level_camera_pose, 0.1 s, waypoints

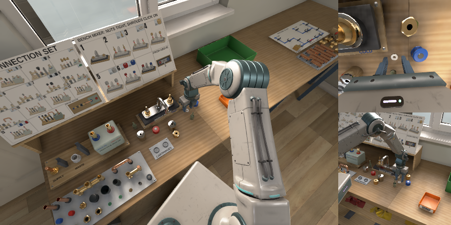R 112 776 517, -1 100 0, 84 0 54, 38. Base. Head 41 58. Camera 797, 0 85 53, 100 0 0
R528694379499600500584500554038 B500500500 E500500

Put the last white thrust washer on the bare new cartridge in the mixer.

R528695379499600500583501555038 E495499
